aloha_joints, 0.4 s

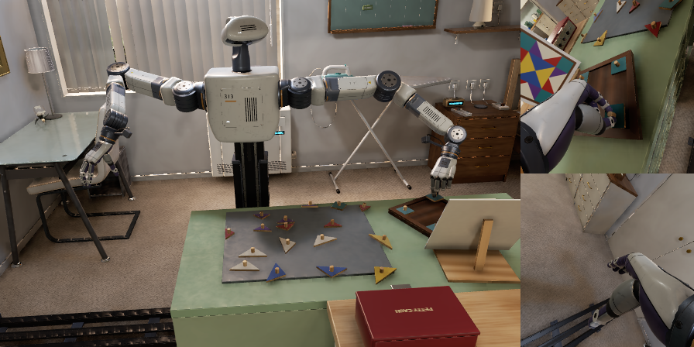R joints 66 119 -84 135 -130 55 -106, 320 -519 1021, 0 0 -100, 77 -64 0, 96, tips 15 -12 123, 21 106 124, 4 106 125, -13 107 122, -28 104 102. L joints 62 98 -107 54 164 -64 -110, 265 729 909, -1 1 -100, -81 58 2, 1, tips 15 -36 125, 16 -59 126, 6 -44 71, -10 -40 63, -21 -39 57. Torso joints 757. Base. Camera 1745 164 1684, -91 -6 -42, -5 100 -4
[1.083, 1.711, -1.862, 0.946, 2.857, -1.123, -1.917, 0.01, 0.015, -0.036, 0.125, 0.016, -0.059, 0.126, 0.006, -0.044, 0.071, -0.010, -0.040, 0.063, -0.021, -0.039, 0.057, 1.159, 2.085, -1.469, 2.354, -2.268, 0.959, -1.854, 1.00, 0.015, -0.012, 0.123, 0.021, 0.106, 0.124, 0.004, 0.106, 0.125, -0.013, 0.107, 0.122, -0.028, 0.104, 0.102, 0.757, 0.000, 0.000, 0.000]

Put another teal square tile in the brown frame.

[1.117, 1.703, -1.908, 0.940, 2.864, -1.117, -1.927, 0.00, 0.016, -0.040, 0.124, 0.017, -0.055, 0.125, 0.006, -0.044, 0.071, -0.010, -0.040, 0.064, -0.021, -0.039, 0.057, 1.159, 2.085, -1.470, 2.354, -2.269, 0.959, -1.853, 1.00, 0.015, -0.012, 0.123, 0.021, 0.106, 0.124, 0.004, 0.106, 0.125, -0.013, 0.107, 0.122, -0.028, 0.104, 0.102, 0.757, 0.000, 0.000, 0.000]
